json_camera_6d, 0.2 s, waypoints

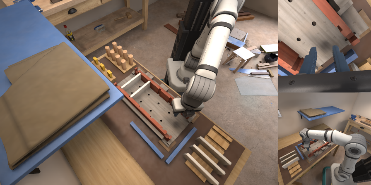R 190 98 592, 0 49 87, 100 -7 4, 30. Base. Camera 683, -1 -49 -87
{"arm": {"position": [0.190, 0.098, 0.592], "rotation": [-0.080, -0.867, 0.493, 0.997, -0.070, 0.039], "gripper": 0.030}, "base": [0.000, 0.000, 0.000]}

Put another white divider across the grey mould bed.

{"arm": {"position": [0.223, 0.130, 0.578], "rotation": [-0.253, -0.839, 0.482, 0.968, -0.221, 0.122], "gripper": 0.031}, "base": [0.000, 0.000, 0.000]}
